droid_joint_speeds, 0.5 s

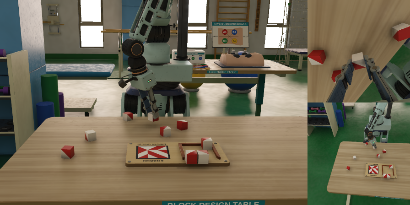R joints -14 38 -34 133 50 44 -9, 304 -26 61, -20 27 -94, -80 -59 0, 31. Torso joints 376. Base. Camera 1600 -66 446, -97 3 -26, 3 100 1

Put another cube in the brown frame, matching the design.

[-0.39, 0.08, 0.02, -0.73, -0.42, 0.44, 0.38, 0.86, -0.002, 0.000, 0.000, 0.000]
